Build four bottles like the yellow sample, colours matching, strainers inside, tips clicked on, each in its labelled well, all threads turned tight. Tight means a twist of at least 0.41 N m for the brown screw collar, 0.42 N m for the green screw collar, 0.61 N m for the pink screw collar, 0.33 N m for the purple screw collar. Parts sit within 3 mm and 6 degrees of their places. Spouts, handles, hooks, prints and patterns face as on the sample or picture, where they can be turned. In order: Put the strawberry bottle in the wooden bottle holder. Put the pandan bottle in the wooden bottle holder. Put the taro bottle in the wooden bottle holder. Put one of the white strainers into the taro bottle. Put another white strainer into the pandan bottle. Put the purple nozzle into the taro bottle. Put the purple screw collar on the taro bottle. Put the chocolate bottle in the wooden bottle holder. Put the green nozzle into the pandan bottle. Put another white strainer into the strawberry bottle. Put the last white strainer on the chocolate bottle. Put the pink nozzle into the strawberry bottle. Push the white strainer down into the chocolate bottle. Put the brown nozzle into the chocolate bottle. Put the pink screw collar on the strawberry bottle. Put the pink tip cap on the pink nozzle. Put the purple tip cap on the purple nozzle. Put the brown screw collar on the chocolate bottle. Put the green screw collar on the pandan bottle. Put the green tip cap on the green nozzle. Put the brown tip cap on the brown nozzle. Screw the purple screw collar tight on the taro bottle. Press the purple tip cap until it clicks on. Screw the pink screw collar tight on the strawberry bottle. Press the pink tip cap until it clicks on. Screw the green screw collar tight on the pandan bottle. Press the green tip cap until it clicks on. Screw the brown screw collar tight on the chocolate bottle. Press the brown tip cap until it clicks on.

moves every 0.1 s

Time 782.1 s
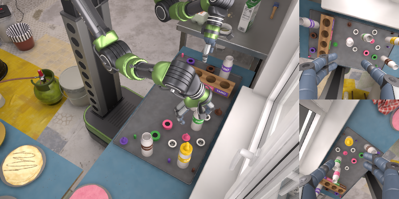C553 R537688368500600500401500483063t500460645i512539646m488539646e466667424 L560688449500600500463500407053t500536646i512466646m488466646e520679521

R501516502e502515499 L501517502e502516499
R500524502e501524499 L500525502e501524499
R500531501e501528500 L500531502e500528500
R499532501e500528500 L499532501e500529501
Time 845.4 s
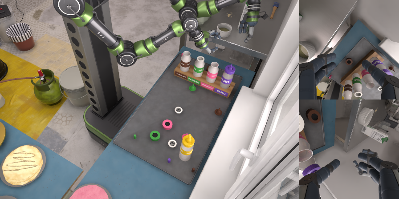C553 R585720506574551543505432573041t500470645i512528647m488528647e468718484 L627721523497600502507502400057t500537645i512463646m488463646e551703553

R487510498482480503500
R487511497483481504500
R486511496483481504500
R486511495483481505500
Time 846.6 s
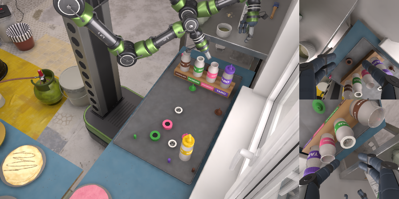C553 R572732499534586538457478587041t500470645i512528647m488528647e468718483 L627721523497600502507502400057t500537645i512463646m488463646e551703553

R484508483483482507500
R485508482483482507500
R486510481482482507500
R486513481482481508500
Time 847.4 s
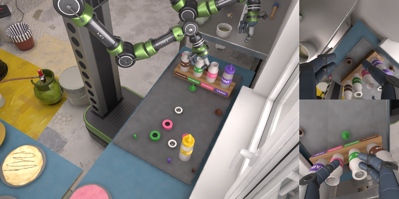C553 R563742486507599511426498567041t500470645i512528647m488528647e466719482 L627721523497600502507502400057t500537645i512463646m488463646e551703553

R491552484489488506500
R494557489492492504500
R496557494
R497546497
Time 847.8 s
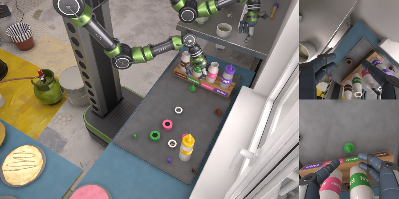C553 R561760482500600500419500559041t500470645i512528647m488528647e462721482 L627721523497600502507502400057t500537645i512463646m488463646e551703553

R498533499
R498519500
hold
hold
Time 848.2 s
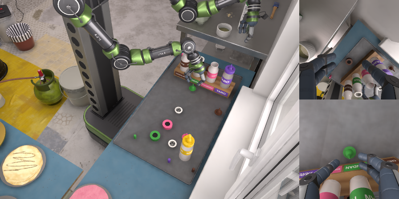C553 R561768482500600500419500559041t500470645i512528647m488528647e460722481 L627721523497600502507502400057t500537645i512463646m488463646e551703553

hold
hold
R499502500
R499506500
R498514500
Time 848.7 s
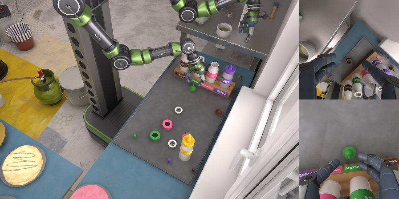C553 R561770482500600500419500559041t500470645i512528647m488528647e460722481 L627721523497600502507502400057t500537645i512463646m488463646e551703553

R498520499500499500500
R498524499
R498525499
R498520500
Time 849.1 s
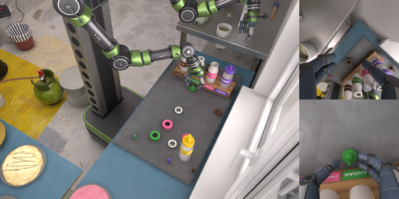C553 R560777482500600500419500558041t500470645i512528647m488528647e460722481 L627721523497600502507502400057t500537645i512463646m488463646e551703553

R498513500
R498507500
R499502500t500504500i500496500m500496500
R499500500500501500500t500512500i500488500m500488500
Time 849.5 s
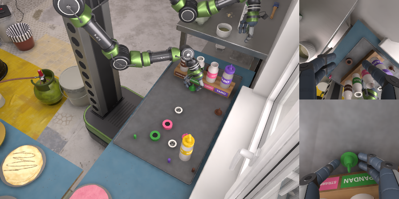C553 R560780482500600500419500558040t500471645i512528647m488528647e460723481 L627721523497600502507502400057t500537645i512463646m488463646e551703553

Rt500512500i500488500m500488500
Rt500503500i500499500m500499500
Rt500507498i500495498m500494498
Rt500514494i500489496m500488496
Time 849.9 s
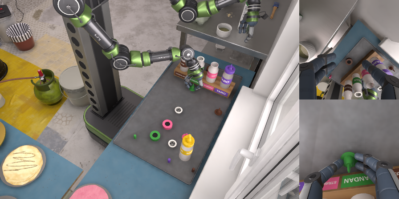C553 R560780482500600500419500559024t500480645i512520647m488521647e460722481 L627721523497600502507502400057t500537645i512463646m488463646e551703553

Rt500523490i500481493m500481493
R499499500500501500500
hold
hold
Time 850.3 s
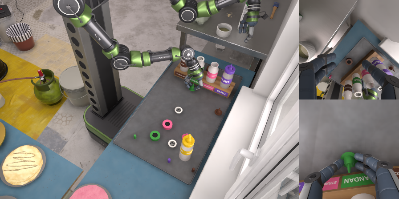C553 R560780482500600500419500559023t500480645i512520647m488520647e460722481 L627721523497600502507502400057t500537645i512463646m488463646e551703553

hold
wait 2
R499497499
R498494499
R498486499
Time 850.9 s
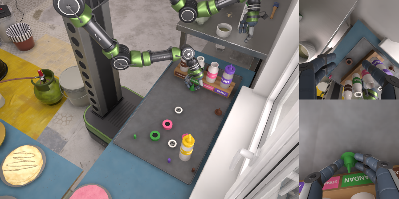C553 R560779481500600500420500559023t500480645i512520647m488520647e460722481 L627721523497600502507502400057t500537645i512463646m488463646e551703553

R498477500
R499463500
R499452500
R500440501
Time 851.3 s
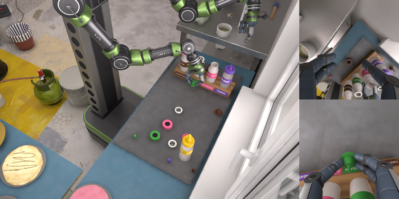C553 R560768481500600500420500559023t500480645i512520647m488520647e460722481 L627721523497600502507502400057t500537645i512463646m488463646e551703553

R500433504
R503431510
R505433518
R510442529
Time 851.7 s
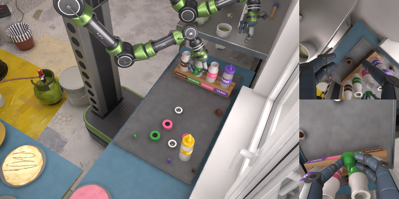C553 R561749484500600500420500559023t500480645i512520647m488520647e465720483 L627721523497600502507502400057t500537645i512463646m488463646e551703553

R513453537500499500500
R515467541
R514479539
R511489531
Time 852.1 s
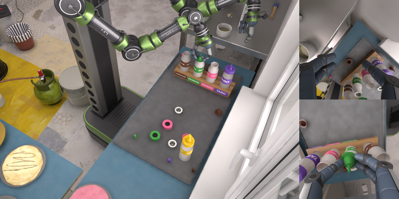C553 R567736498500600500419500559023t500480645i512520647m488520647e474713489 L627721523497600502507502400057t500537645i512463646m488463646e551703553

R507497522501499500500
R503500512
hold
hold
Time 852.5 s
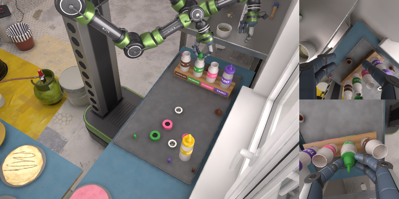C553 R568736502500600500419500558023t500480645i512520647m488520647e476711491 L627721523497600502507502400057t500537645i512463646m488463646e551703553

R499499500
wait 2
R499501500
R499503500
R499507500
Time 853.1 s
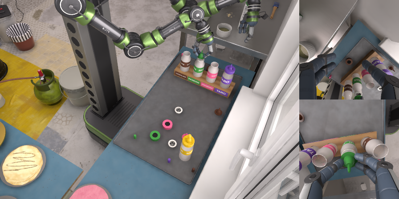C553 R569737502500600501419500558023t500480645i512520647m488520647e476711491 L627721523497600502507502400057t500537645i512463646m488463646e551703553

R499509499
R499509499
R499507499t500522490
R499505500t500515494i500487496m500487496
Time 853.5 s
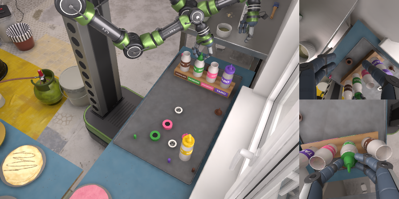C553 R569739502500600501419500558023t500480645i512520647m488520647e475712491 L627721523497600502507502400057t500537645i512463646m488463646e551703553

R498502500t500502498i500498498m500498498
R498500500500501500500t500493501i500506500m500505500
Rt500491501i500507500m500507500
R498496500t500490501m500508500
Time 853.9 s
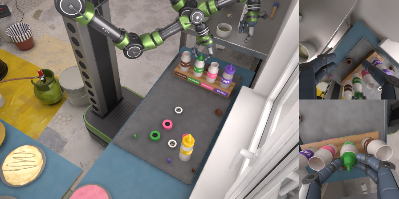C553 R569740502500600501419500559034t500474646i512525646m488525647e475712491 L627721523497600502507502400057t500537645i512463646m488463646e551703553

R497493499t500495500m500504500
R492490493500502500500t500497500i500503500m500503500
R484490485500505500500
R472496473499509500500i500502500
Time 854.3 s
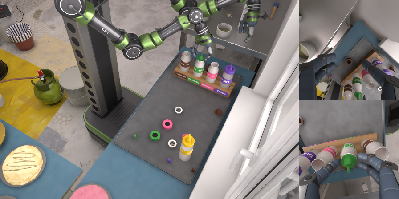C553 R567738500500600500420500560041t500470646i512528647m488528647e474713491 L627721523497600502507502400057t500537645i512463646m488463646e551703553

R461504462500512500500
R454512453500515500500
R451516448500517500500
R451518445499517500500
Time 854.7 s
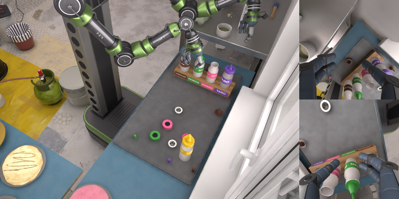C553 R552741485501600501432500573042t500470646i512529647m488528647e464720485 L627721523497600502507502400057t500537645i512463646m488463646e551703553

R452519444499518500500
R455519441499518500500
R458519440500518500500
R462519437500518501500
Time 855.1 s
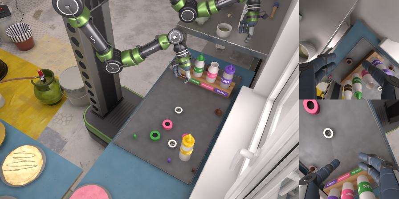C553 R538747466501600500448500585042t500470646i512529647m488528647e451726478 L627721523497600502507502400057t500537645i512463646m488463646e551703553

R465520435500518501500
R470520433500519501500
R475520431499519500500
R480520430499518500500
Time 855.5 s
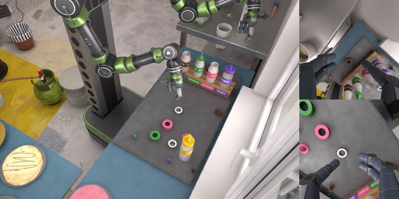C553 R529754444500600501467500594042t500470646i512529647m488528647e443729473 L627721523497600502507502400057t500537645i512463646m488463646e551703553

R484519428499518500500
R488519428499518500500
R492519427499518500500
R496519427499518500500
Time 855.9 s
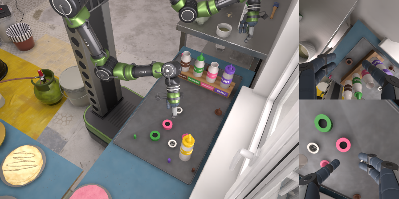C553 R526760424500600500484500599042t500470646i512529647m488528647e444728468 L627721523497600502507502400057t500537645i512463646m488463646e551703553

R498519427499517500500
R500518429499517500500
R501517434499515500500
R501513447499512499500
